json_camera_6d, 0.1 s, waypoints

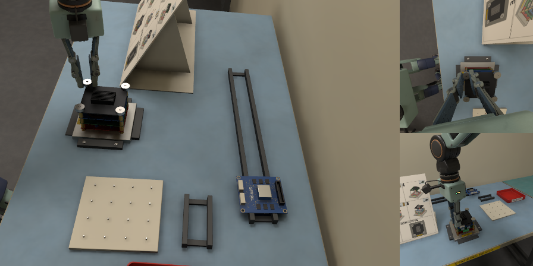R -255 -126 869, -9 68 73, 96 -12 24, 17. Base. Camera 675, 9 -68 -73
{"arm": {"position": [-0.255, -0.126, 0.869], "rotation": [-0.249, -0.725, 0.642, 0.964, -0.121, 0.237], "gripper": 0.017}, "base": [0.000, 0.000, 0.000]}

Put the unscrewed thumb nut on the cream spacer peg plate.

{"arm": {"position": [-0.255, -0.128, 0.868], "rotation": [-0.653, -0.593, 0.470, 0.751, -0.432, 0.499], "gripper": 0.010}, "base": [0.000, 0.000, 0.000]}
